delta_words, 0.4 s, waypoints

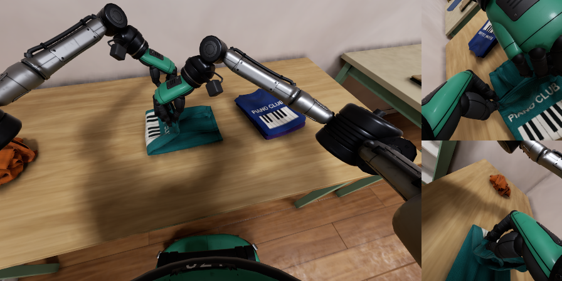R -115 340 318, -14 99 -4, -97 -14 -20, 0, tips 13 41 124, 22 51 126, 6 54 126, -13 47 122, -28 49 109. L -149 339 452, -8 100 -2, -98 -9 -20, 0, tips 16 -38 124, 22 -52 126, 2 -48 125, -12 -47 122, -28 -49 109. Base. Camera 462, 1 81 59, 100 -1 0

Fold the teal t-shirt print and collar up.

R left 3 near 1 tipaway 0t509545472i495473486m499486492r500500500l500500500 L left 3 near 1 tipaway 0t506457473i496528485m503511493r500499500l501500500 B502489500
